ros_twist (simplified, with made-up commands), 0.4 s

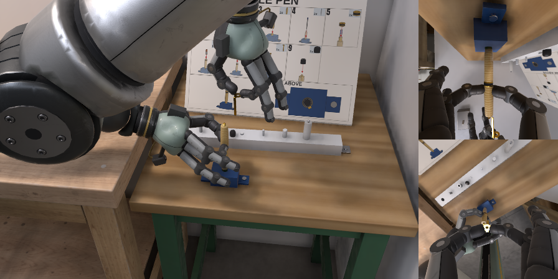R 353 -464 1018, 1 0 -100, -66 -75 0, 7, tips 0 -15 129, 23 78 145, 0 10 131, -23 78 145. L 340 -439 915, -6 -93 -37, 99 -10 9, 9, tips 0 14 128, 23 -77 145, 0 -12 131, -23 -77 145. Base. Camera -276 -383 1405, 79 -3 -61, -6 -100 -4

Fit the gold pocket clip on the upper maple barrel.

right_twist: {linear: {x: -0.033, y: 0.071, z: -0.041}, angular: {x: 0.02, y: 0.00, z: -0.31}}
right_gripper: {position: 0.000}
right_thumb: {thumb_x: 0.000, thumb_y: 0.000, thumb_z: 0.000}
right_index: {index_x: 0.000, index_y: 0.000, index_z: 0.000}
right_middle: {middle_x: 0.000, middle_y: 0.000, middle_z: 0.000}
right_ring: {ring_x: 0.000, ring_y: 0.000, ring_z: 0.000}
left_twist: {linear: {x: 0.000, y: 0.001, z: 0.000}, angular: {x: 0.00, y: 0.00, z: 0.00}}
left_gripper: {position: 0.000}
left_thumb: {thumb_x: 0.000, thumb_y: 0.000, thumb_z: 0.000}
left_index: {index_x: 0.000, index_y: 0.000, index_z: 0.000}
left_middle: {middle_x: 0.000, middle_y: 0.000, middle_z: -0.003}
left_ring: {ring_x: 0.000, ring_y: 0.000, ring_z: 0.000}
cmd_vel: {linear: {x: 0.000, y: 0.000}, angular: {z: 0.000}}
